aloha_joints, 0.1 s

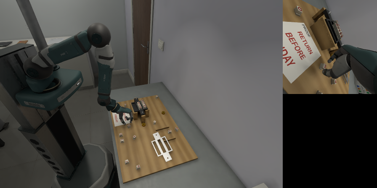R joints -15 59 133 -53 -31, 447 103 61, 21 -26 -94, 77 64 0, 15, tips 16 26 124, 16 69 125, 6 43 73. Torso joints 790. Base. Camera 667 -475 773, -17 77 -61, 98 22 1
[-0.270, 1.029, 2.318, -0.925, -0.536, 0.15, 0.016, 0.026, 0.124, 0.016, 0.069, 0.125, 0.006, 0.043, 0.073, 0.790, 0.000, 0.000, 0.000]

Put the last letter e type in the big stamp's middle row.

[-0.269, 1.041, 2.301, -0.922, -0.537, 0.14, 0.016, 0.027, 0.124, 0.016, 0.069, 0.125, 0.006, 0.043, 0.074, 0.790, 0.000, 0.000, 0.000]
